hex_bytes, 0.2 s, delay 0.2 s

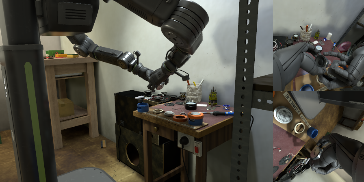R 100 173 983, 11 51 85, -92 38 -11, 51, tips 12 7 104, 20 70 105, 5 71 105, -9 34 50, -18 34 44. L 96 165 1000, 37 58 -73, -80 -19 -56, 37, tips 12 -12 104, 20 -61 105, 5 -62 105, -8 -35 48, -18 -35 43. Base. Camera 858, -1 19 98, 100 4 0

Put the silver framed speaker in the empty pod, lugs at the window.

8297FF7EF8008008005838008008008008008008008008008017FD80F8008008008007FD7BB800800800BB6800800800800800800800800800800800800800800800800800800
